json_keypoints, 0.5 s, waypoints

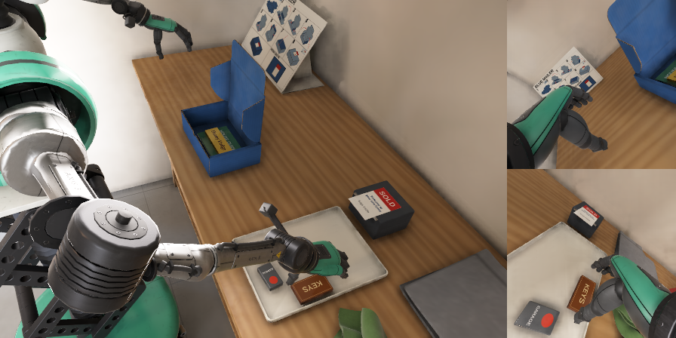R 441 -497 827, 3 7 -100, 99 -13 2, 96, tips 15 -9 124, 21 102 125, 4 103 125, -12 103 122, -27 101 104. L 507 362 946, 23 -7 -97, -91 33 -24, 84, tips 15 3 125, 21 -96 126, 4 -97 126, -13 -97 121, -28 -97 106. Base. Camera 54 -791 1573, 42 59 -69, 84 -54 5
{"right": {"points": [436.6, -506.3, 946.9, 383.0, -489.9, 826.0, 498.0, -504.9, 828.6], "thumb": [15.3, -8.8, 124.0], "index": [21.0, 102.4, 125.1], "middle": [3.6, 102.9, 124.8], "ring": [-12.2, 103.0, 121.7], "little": [-27.4, 100.9, 104.2]}, "left": {"points": [479.3, 370.4, 1062.2, 459.2, 378.5, 933.3, 554.0, 344.6, 958.2], "thumb": [15.3, 2.5, 124.6], "index": [20.9, -95.9, 125.7], "middle": [3.7, -96.6, 125.6], "ring": [-12.5, -96.8, 121.3], "little": [-28.0, -96.8, 106.3]}, "base": [0.0, 0.0, 0.000]}

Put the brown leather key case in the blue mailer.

{"right": {"points": [436.6, -504.0, 898.8, 383.0, -487.6, 777.9, 498.0, -502.5, 780.5], "thumb": [15.3, -9.2, 123.7], "index": [21.0, 101.7, 125.2], "middle": [3.7, 103.1, 124.8], "ring": [-12.2, 103.1, 121.7], "little": [-27.8, 102.3, 103.4]}, "left": {"points": [479.3, 370.3, 1062.2, 459.4, 378.3, 933.3, 553.9, 344.5, 958.1], "middle": [3.7, -95.9, 125.0], "ring": [-12.6, -97.0, 121.3], "little": [-28.2, -97.6, 106.2]}}
